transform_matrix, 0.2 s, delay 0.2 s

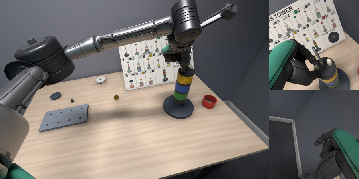R 588 -593 1056, 0 0 -100, 100 1 0, 49, tips 15 3 125, 15 90 126, 6 43 74, -10 40 66, -22 39 59. L 586 59 995, 16 -25 -96, -85 -52 0, 0, tips 14 -37 124, 18 -57 125, 7 -45 63, -10 -43 57, -22 -41 51. Base. Head 25 33. Camera 158 37 1254, 66 35 -67, 41 -91 -7
right matrix: -0.009 1.000 0.003 0.588 1.000 0.009 -0.003 -0.593 -0.003 0.002 -1.000 1.056; gripper: 0.049; thumb: 0.015 0.003 0.125; index: 0.015 0.090 0.126; middle: 0.006 0.043 0.074; ring: -0.010 0.040 0.066; little: -0.022 0.039 0.059
left matrix: 0.500 -0.851 0.158 0.586 -0.814 -0.525 -0.249 0.059 0.295 -0.004 -0.956 0.995; gripper: 0.000; thumb: 0.014 -0.037 0.124; index: 0.018 -0.057 0.125; middle: 0.007 -0.045 0.063; ring: -0.010 -0.043 0.057; little: -0.022 -0.041 0.051
base: 0.000 0.000 0.000
head: 0.430 0.572

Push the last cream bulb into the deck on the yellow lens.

right matrix: -0.009 1.000 0.002 0.589 1.000 0.009 -0.004 -0.593 -0.004 0.002 -1.000 1.055; thumb: 0.015 0.004 0.125; index: 0.015 0.091 0.126; middle: 0.006 0.044 0.074; little: -0.021 0.039 0.059
left matrix: 0.501 -0.851 0.155 0.586 -0.815 -0.524 -0.247 0.059 0.291 -0.002 -0.957 0.983; thumb: 0.017 -0.060 0.115; index: 0.020 -0.035 0.114; ring: -0.010 -0.043 0.056; little: -0.022 -0.042 0.051
